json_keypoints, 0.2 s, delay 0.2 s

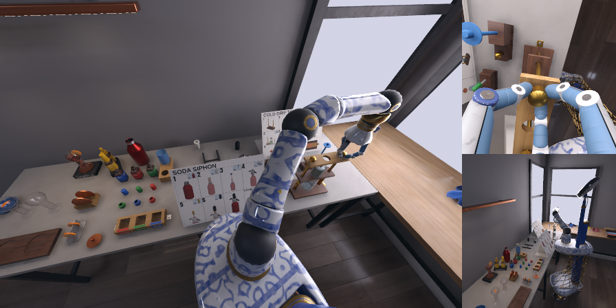R 129 -562 276, 0 0 -100, -76 65 0, 19, tips 0 -18 146, 13 11 145, -14 11 146. Base. Camera 6 109 789, 56 -35 -75, -53 -85 0
{"arm": {"points": [129.5, -561.4, 396.5, 143.8, -574.2, 276.4, 114.3, -548.9, 276.5], "thumb": [0.0, -18.2, 145.6], "index": [12.5, 10.6, 145.3], "middle": [-13.7, 11.4, 145.7]}, "base": [0.0, 0.0, 0.000]}

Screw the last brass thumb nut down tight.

{"arm": {"points": [130.5, -561.0, 397.1, 139.2, -568.9, 277.1, 121.4, -553.4, 277.1], "thumb": [0.0, 1.6, 135.3], "index": [-1.7, 1.2, 137.6], "middle": [2.9, -12.9, 130.5]}, "base": [0.0, 0.1, 0.001]}
